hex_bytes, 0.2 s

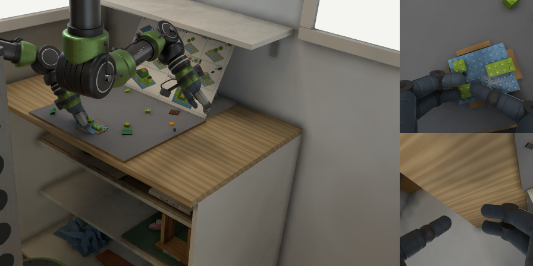R 61 639 1378, 44 87 22, -44 0 90, 35, tips 0 -27 129, 12 26 130, -12 26 130. L -296 760 1474, 29 87 41, 50 22 -84, 8, tips 0 13 129, 12 -11 130, -12 -14 131. Base. Camera 779, 4 46 89, 100 -8 0

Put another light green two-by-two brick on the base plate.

800800800800800800B77800800800800800800800800800800800800800800800F1480081380A8008008008007D9821800800800
